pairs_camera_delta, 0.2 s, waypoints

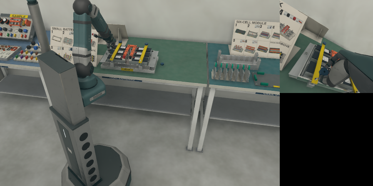R -221 -329 1875, -13 73 68, 47 -56 69, 12, tips 16 29 124, 16 67 125, 7 45 63. Base. Camera 1947, -1 -78 -63

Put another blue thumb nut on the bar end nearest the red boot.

position x=+1 y=+14 z=+11 rotation rx=-0.1 ry=+0.1 rz=+0.0 grip=-12 thumb thumb_x=+0 thumb_y=+11 thumb_z=-3 index index_x=+1 index_y=-11 index_z=-3 middle middle_x=+0 middle_y=+0 middle_z=+0 | base forward=-1 left=+0 turn_left=+0.0
